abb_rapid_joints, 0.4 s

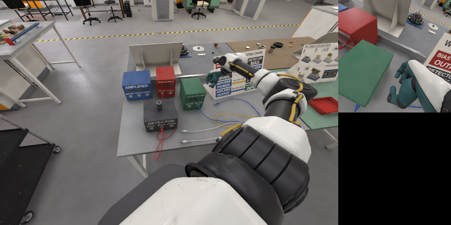R joints -4 79 73 92 -57 15, 385 -643 1011, -5 39 -92, 86 -45 -23, 13, tips 18 28 106, 17 67 108, 6 43 74, -10 40 66, -21 39 60. Torso joints 441. Base. Head -38 52. Camera 50 -54 1536, 48 -38 -79, -62 -79 0
MoveAbsJ [-3.6,78.7,73.2,91.8,-56.5,15.2], vmax, fine, tool0;
g_MoveTo 12.5;
Set_thumb [17.5,27.5,106.5];
Set_index [17.2,66.9,107.7];
Set_middle [6.4,43.2,73.8];
Set_ring [-9.7,40.2,65.9];
Set_little [-21.0,38.7,59.6];
Set_torso [440.7];
Set_base [0.0,0.0,0.0];
Set_head [-38.1,52.0];

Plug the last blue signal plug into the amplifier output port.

MoveAbsJ [-13.9,77.2,64.0,109.7,-42.3,-14.9], vmax, fine, tool0;
g_MoveTo 12.8;
Set_thumb [17.6,27.4,106.5];
Set_index [17.1,67.2,107.8];
Set_middle [6.4,43.2,74.0];
Set_ring [-9.8,40.1,66.0];
Set_little [-20.8,38.7,59.6];
Set_base [0.1,0.0,0.0];
